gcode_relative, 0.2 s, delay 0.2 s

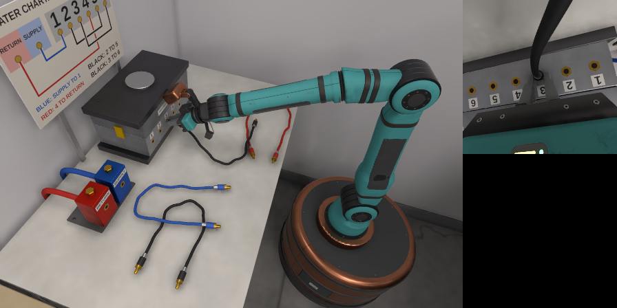R 829 -221 79, 77 -35 -54, 41 91 0, 18. Camera 741 577 821, -12 -64 -76, -99 11 6

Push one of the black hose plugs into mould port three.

G91 G1 X-1.1 Y-0.6 Z0.1 A0.3 B-0.1 C-0.1 S32.6
